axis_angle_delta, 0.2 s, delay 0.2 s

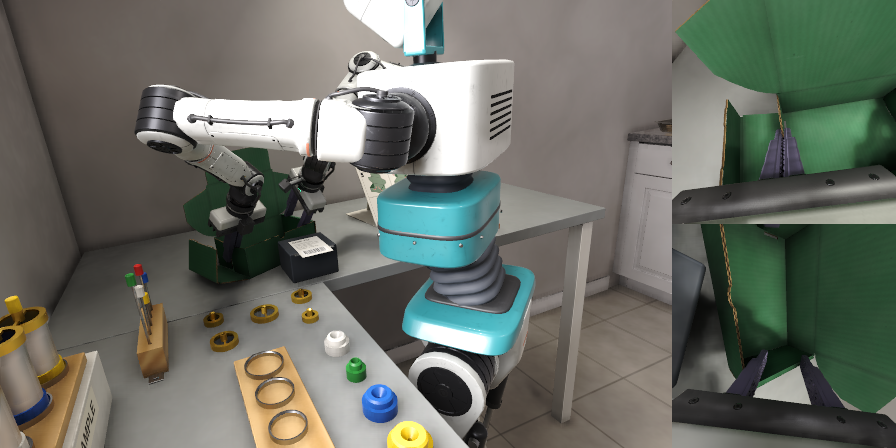R 514 -115 74, 59 -24 -77, 70 -32 64, 61. L 567 98 46, 53 -12 -84, -22 -98 0, 2. Base. Camera -225 771 441, 53 -79 -32, -84 -53 -9

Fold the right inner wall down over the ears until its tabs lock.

right position: 0.0 0.0 0.5; rotation: 0.19 0.16 -0.97 0.6; gripper: 6.4
left position: 0.2 0.3 -0.8; rotation: -0.01 0.76 -0.64 0.8; gripper: 0.0
base: 0.0 0.0 0.0
